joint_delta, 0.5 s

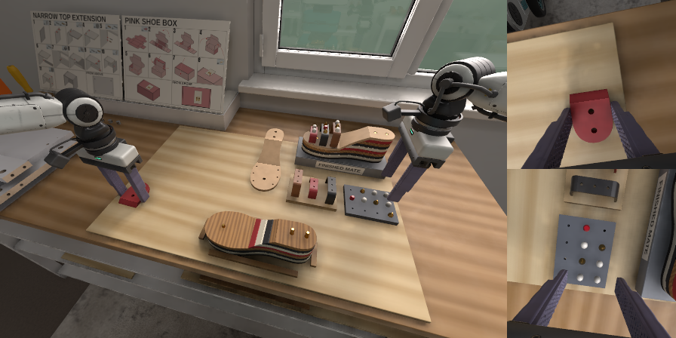R joints 97 37 -100 73 -83 86 -51, 562 -257 81, 0 0 -100, 100 -7 0, 73. L joints 108 67 -122 96 95 -73 21, 452 409 22, 0 0 -100, 10 100 0, 59. Torso joints 268. Base. Camera 150 15 480, 70 13 -70, 19 -98 0

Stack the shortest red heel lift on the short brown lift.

R500500500500500500500500 L522497500516506483499490
